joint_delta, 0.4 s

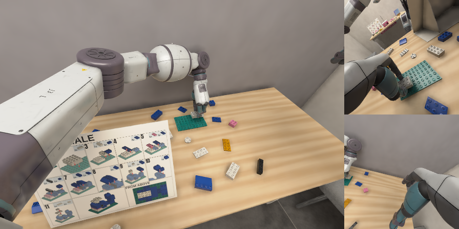R joints 90 69 -29 118 -109 95 -144, 656 -397 404, 0 0 -100, 100 0 0, 119, tips 21 -14 152, 30 130 154, 6 130 155. L joints 113 12 -101 54 126 -91 -117, 779 -17 52, 1 -2 -100, 91 42 0, 13, tips 21 -34 153, 23 -79 154, 9 -56 79. Torso joints 403. Base. Head 11 46. Camera 227 15 594, 68 13 -72, 19 -98 0

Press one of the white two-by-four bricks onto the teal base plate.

R500500500500500499500500 L499500500501497503501487t503477493i503520493m500500500 B500500500 E499500
